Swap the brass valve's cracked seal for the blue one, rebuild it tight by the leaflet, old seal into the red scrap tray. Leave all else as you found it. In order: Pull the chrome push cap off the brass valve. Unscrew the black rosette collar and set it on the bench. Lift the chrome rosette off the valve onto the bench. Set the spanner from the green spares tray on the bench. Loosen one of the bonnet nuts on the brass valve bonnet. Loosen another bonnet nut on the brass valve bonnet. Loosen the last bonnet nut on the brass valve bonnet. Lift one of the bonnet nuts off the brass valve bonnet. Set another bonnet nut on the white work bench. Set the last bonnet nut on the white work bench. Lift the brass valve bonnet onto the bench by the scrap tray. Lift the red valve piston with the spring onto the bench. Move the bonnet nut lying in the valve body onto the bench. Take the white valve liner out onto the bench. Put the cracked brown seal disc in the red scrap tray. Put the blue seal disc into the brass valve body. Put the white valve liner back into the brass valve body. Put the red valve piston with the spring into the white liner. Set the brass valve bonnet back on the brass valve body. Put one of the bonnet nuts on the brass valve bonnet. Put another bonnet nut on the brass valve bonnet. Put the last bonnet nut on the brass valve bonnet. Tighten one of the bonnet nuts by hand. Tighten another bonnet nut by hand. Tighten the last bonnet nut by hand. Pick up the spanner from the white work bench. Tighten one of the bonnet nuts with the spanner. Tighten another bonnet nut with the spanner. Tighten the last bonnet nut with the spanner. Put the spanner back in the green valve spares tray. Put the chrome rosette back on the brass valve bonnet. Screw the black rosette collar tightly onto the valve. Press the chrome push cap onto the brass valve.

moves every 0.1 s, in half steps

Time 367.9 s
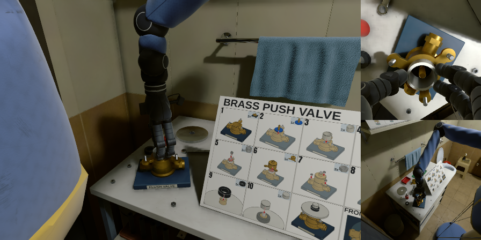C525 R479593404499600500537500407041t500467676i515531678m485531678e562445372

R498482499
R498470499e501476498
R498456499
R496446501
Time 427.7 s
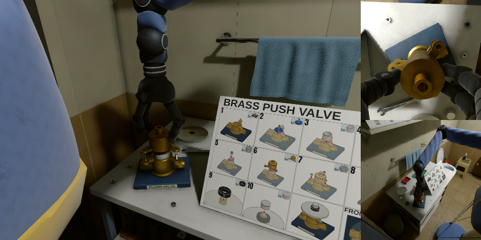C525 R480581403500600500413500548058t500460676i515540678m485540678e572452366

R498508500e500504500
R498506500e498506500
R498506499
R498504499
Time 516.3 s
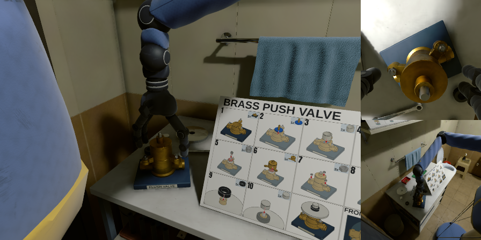C525 R480590403500600500412500548129t500424676i515576678m485575678e572464364

hold
hold
hold
R500498498
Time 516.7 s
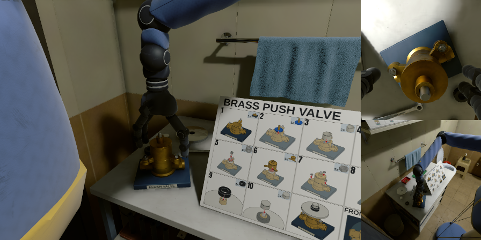C525 R480590403500600500412500548130t500423677i515576678m485575678e573464364

hold
hold
hold
R479506534
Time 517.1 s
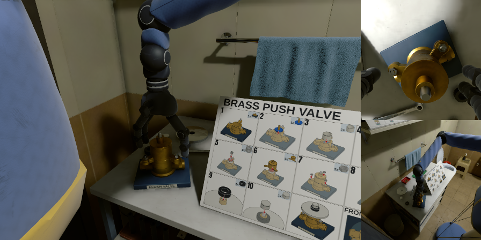C525 R480591404500600500412500548130t500423677i515576678m485575678e573464364

R463512560e449506535
R468510539e463502526
R486504501e493506504
R504500476
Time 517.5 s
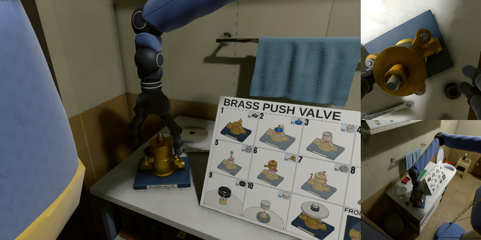C525 R476593410500600500412500548129t500423677i515576678m485575678e566465369

R513496468
R502498465
R481500465
R467500483
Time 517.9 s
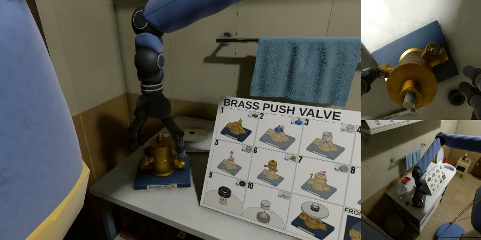C525 R476593404500600500412500547135t500418675i515576678m485575678e568466367

R461498501
R467494500t500508502
R484492492t500512503
R529492491t500511503
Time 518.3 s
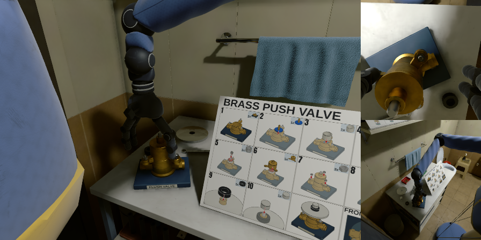C525 R471592403500600500412500548129t500424677i515576678m485575678e565467369

R562490501t500504501e552484467
R537496534t500499500e516490490
R488508559t500498499e470506520
R468510539t500497499
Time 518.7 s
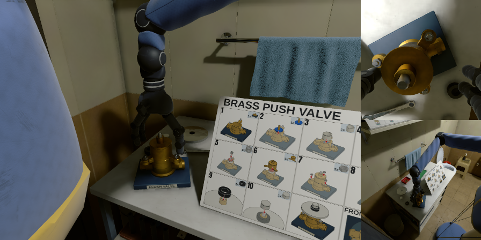C525 R476592411500600499412500548128t500425677i515576678m485575678e567465368

R482504502
R504498476
R515498468
R503500460
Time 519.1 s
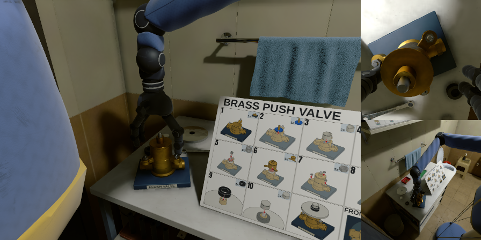C525 R477592409500600501411500546120t500432678i515576678m485575678e568465367

R484502459t500491499
R468502469t500487498
R460502479t500486498
R463498476t500489498
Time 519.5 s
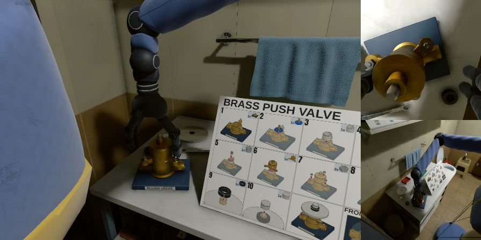C525 R473593406501600502410500543133t500420676i515576678m485575678e566466369

R478492470
R523486476e525492484
R557490488t500498499
R531502527t500498499
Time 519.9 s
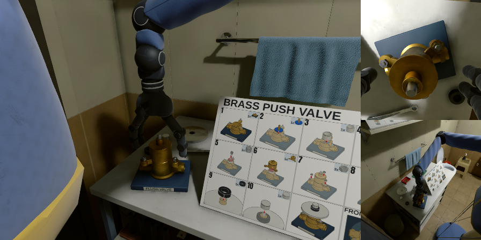C525 R479591404500600500411500546135t500418676i515576678m485575678e570464366

R486512559t500504501
R471510542t500505501
R484504504
R504498476
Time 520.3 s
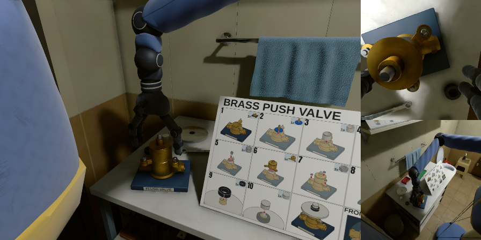C525 R475593410500600499412500548131t500422676i515576678m485575678e566466368

R513496468
R503496468t500501500
R485498473
R471500491
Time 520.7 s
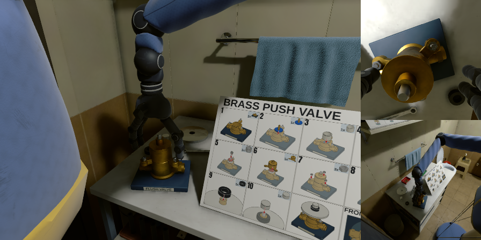C525 R476593404500600500412500548133t500420676i515576678m485575678e569467366

R463500501e475502516
R465496492
R479492481t500509502
R520492481t500508503
